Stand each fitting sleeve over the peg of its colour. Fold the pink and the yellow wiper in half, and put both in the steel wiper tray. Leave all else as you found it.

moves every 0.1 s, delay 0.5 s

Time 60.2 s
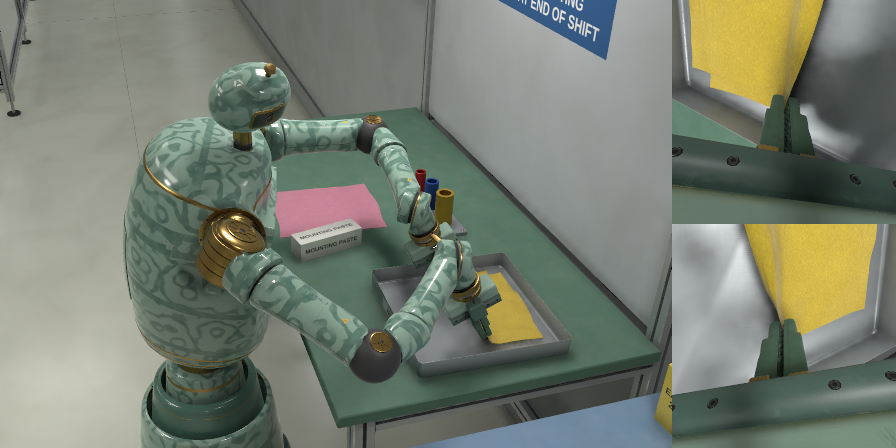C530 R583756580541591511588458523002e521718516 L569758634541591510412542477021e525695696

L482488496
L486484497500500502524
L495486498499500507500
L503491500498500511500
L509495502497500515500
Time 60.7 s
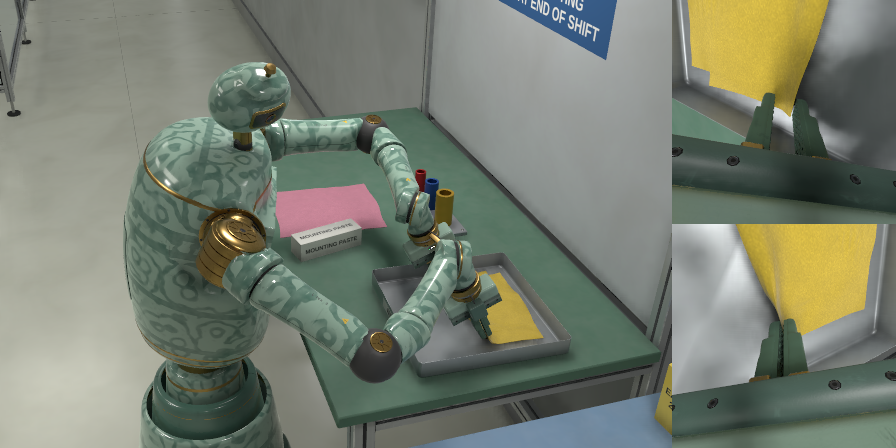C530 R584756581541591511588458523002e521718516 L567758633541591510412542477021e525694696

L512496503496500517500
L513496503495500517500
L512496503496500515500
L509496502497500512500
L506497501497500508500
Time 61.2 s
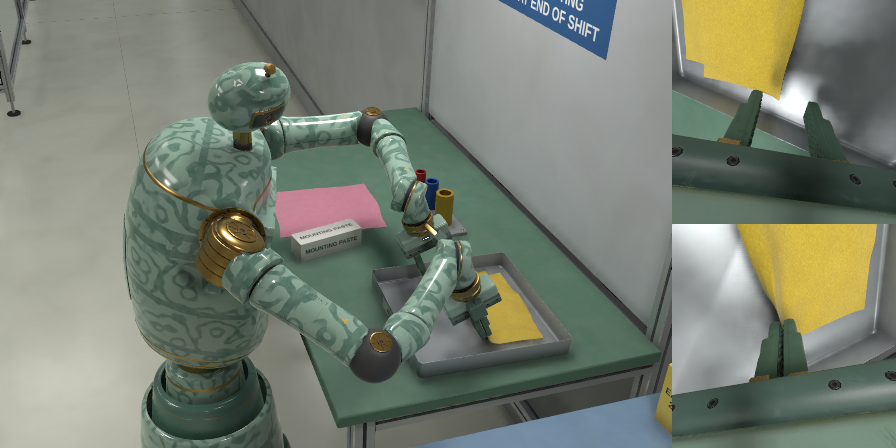C530 R583756581541591511588458523002e521718516 L564752632530595508408531476045e525690696

L503498501499500504500
L500499500500500501500
hold
hold
L498509496
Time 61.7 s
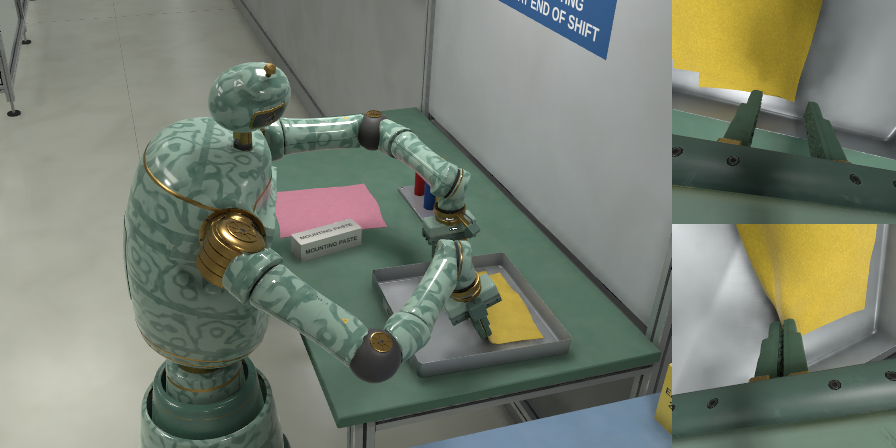C530 R584756580541591510588458523002e521718516 L570750634502600501403502474045e526691692

L496518492
L497521494
L499519498
L499516499
L499512499
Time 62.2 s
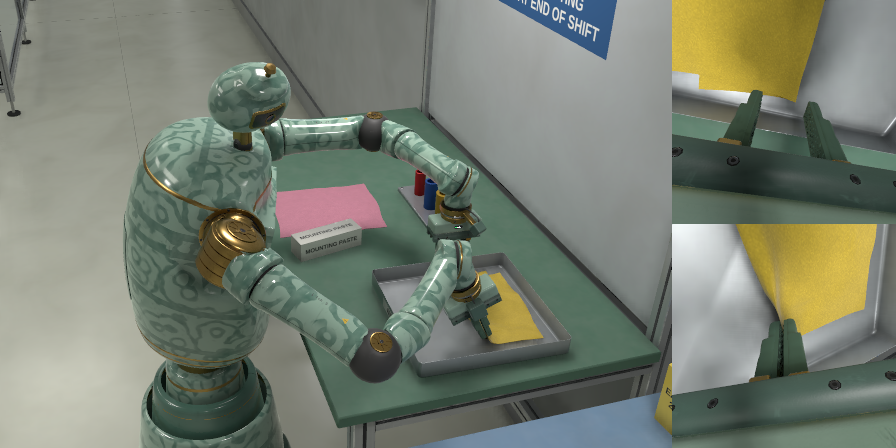C530 R583756581541591510588458523002e521718516 L570752633500600500403500474045e527692691

L500506500
L499503500500500500460
L499502500500500500460
L499502500500500501460
L499502500500500501492
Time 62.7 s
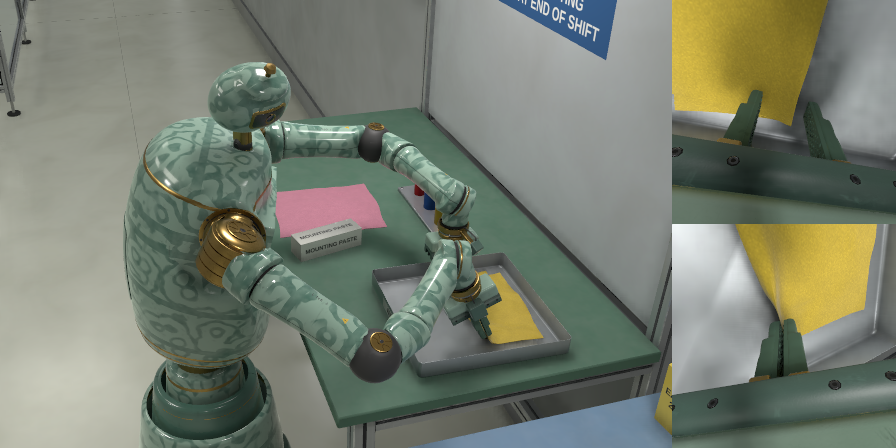C530 R583756581541591511588458523002e521718516 L570761631500600500403500474045e526698689

L499503501500500500495
hold
L499502501
hold
L499503501
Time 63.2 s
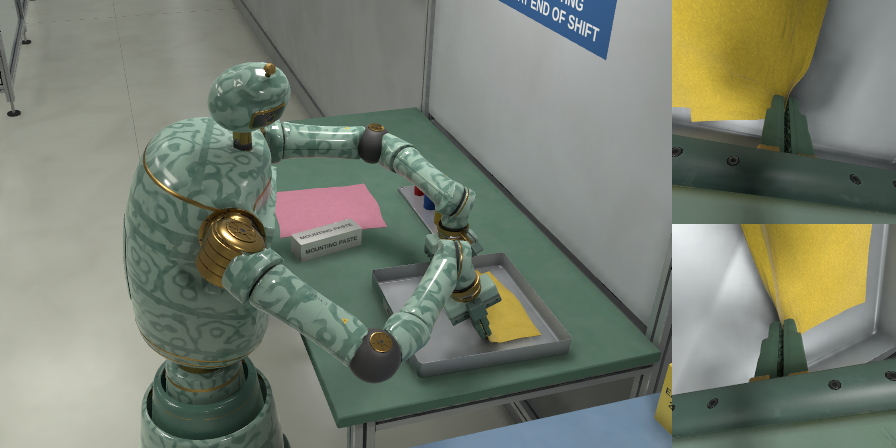C530 R583756581541591511588458523002e521718516 L569761631500600500403500475006e527698689

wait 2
R505491499 L503494501501500497500
R510482499 L506484501502500494500
R513475500500500501500 L509475502502500491500
R516472502500500502500 L512471503502499490500
R521469504499500503500 L518467505503500489500
R524468505498500503500 L524465506503500488500
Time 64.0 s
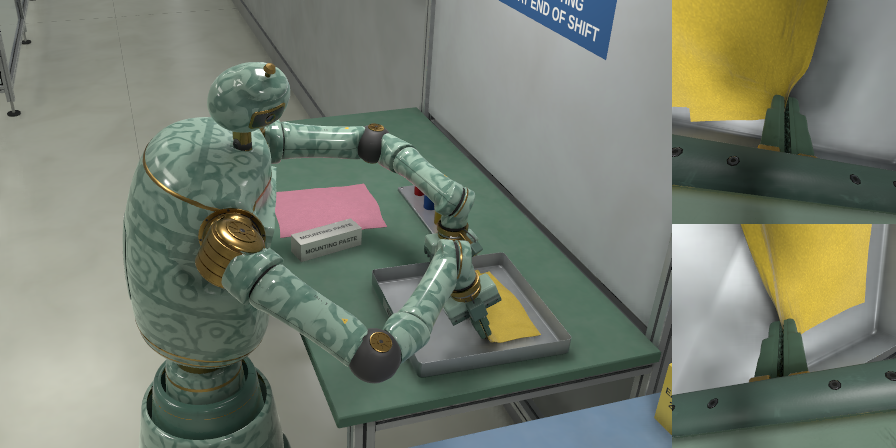C530 R584756581541591511588458523002e521717516 L570761631501600500403501475003e527697689

R524468506499500503500 L527464507503500488500
R524469506499501503500 L527465508503500489500
R527469506500501500500 L529465508503500490500
R529471507500500497500 L531468508502500492500
R531472507500500495500 L532470507502500494500
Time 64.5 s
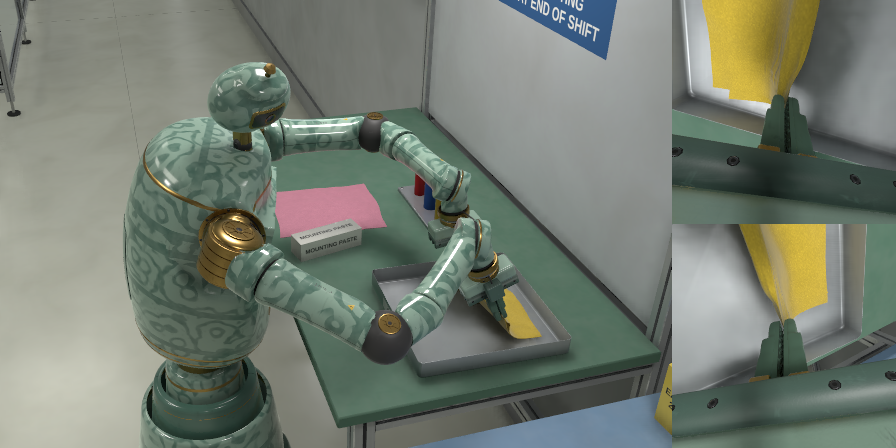C530 R593742582537592510589462524002e528707524 L577746633519598505405520475003e527688690

R532472507501501495500 L532471508502499495500
R527477506501501495500 L527475507501500495500
R521482505500500495500 L522480506501500496500
R511489503 L512489504
R504496500
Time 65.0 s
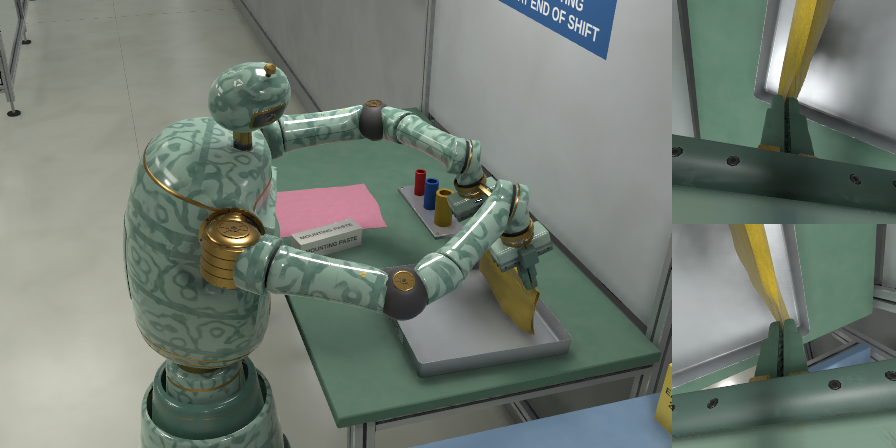C530 R608725586535593510590463524002e534695540 L593728637535593509410537476003e527681686

L500500500500500499500
hold
hold
hold
hold
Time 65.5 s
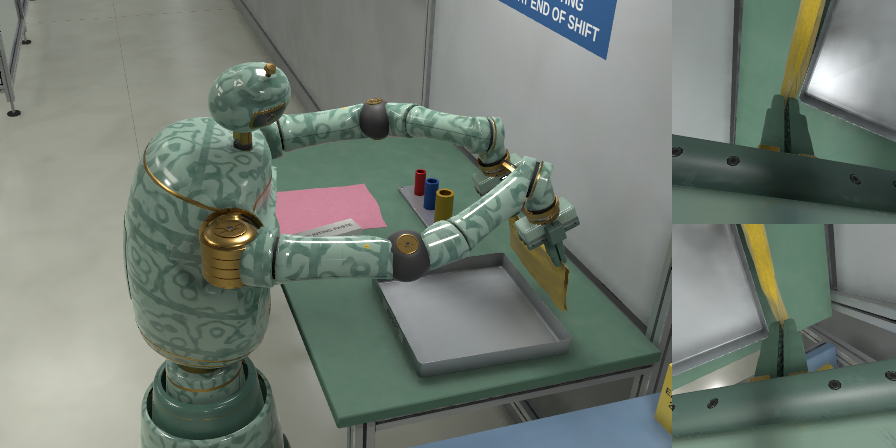C530 R618716589541591511588458524002e535688549 L605718640540591511412542477003e528678680

hold
R499499500
hold
hold
hold
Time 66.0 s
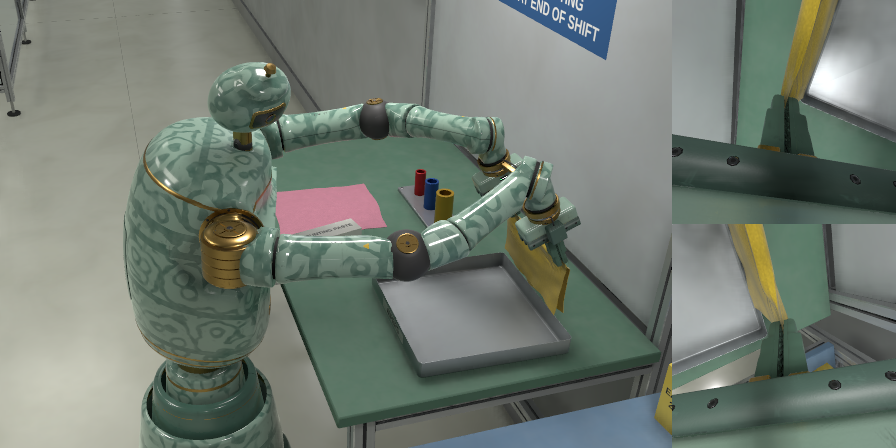C530 R618716589541591511587458524002e535689549 L605719640541591511412542477003e527679681

hold
hold
hold
hold
hold
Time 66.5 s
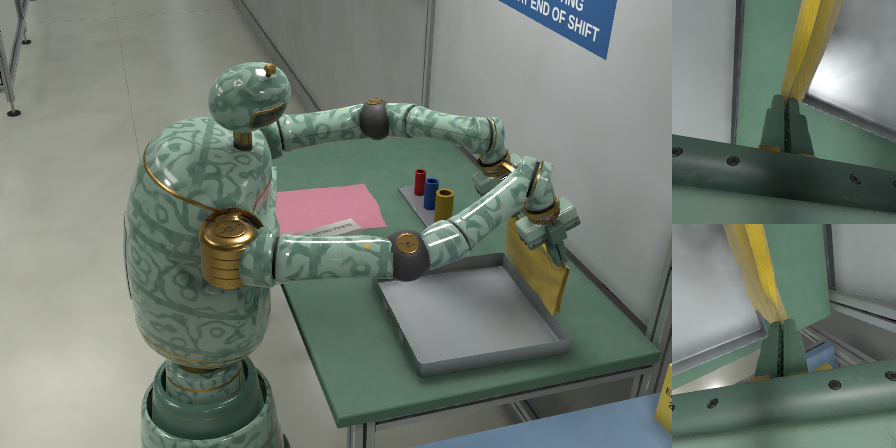C530 R618716589541591511587458524002e535689549 L605719640541591511412542477003e528679681

hold
hold
hold
hold
hold
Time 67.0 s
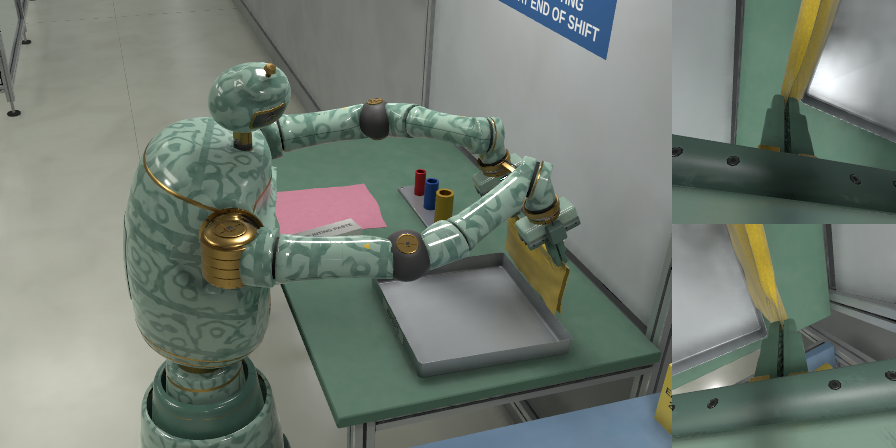C530 R618716589541591511587458524002e535689549 L605719640541591510412542477003e527679681

hold
hold
hold
hold
hold
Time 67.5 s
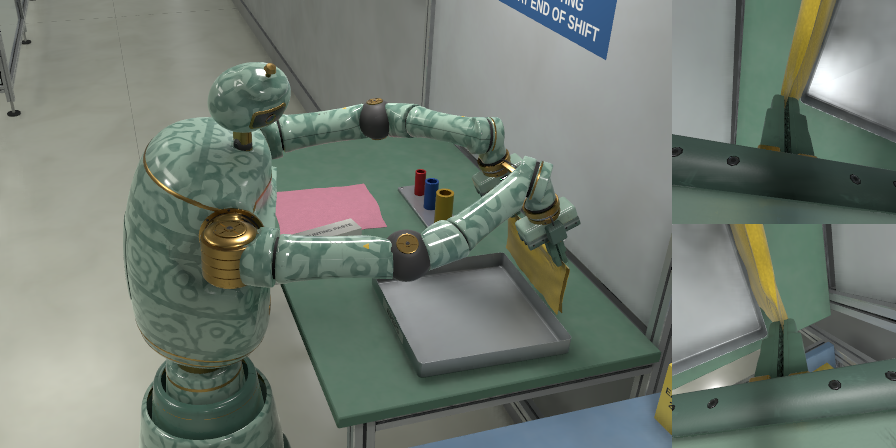C530 R618716589541591511587458524002e535689549 L605719640541591511412542477003e528679681

hold
hold
hold
R490504497 L490504498
R482512495 L482511496
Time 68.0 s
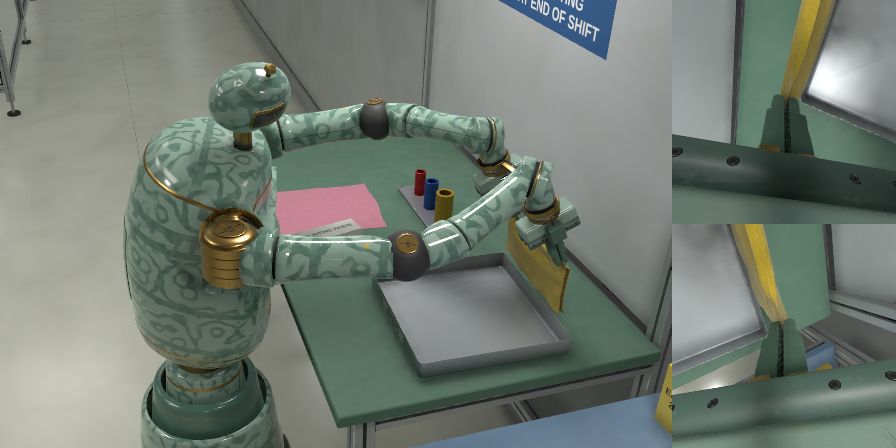C530 R618716589541591511587458524002e535689549 L605719640541591511412542477003e528679681

R481523495 L481522496
R483532496 L484531497
R482534496e493522476 L483534496e500512510
R479532494 L479531495
R475530493 L475529495
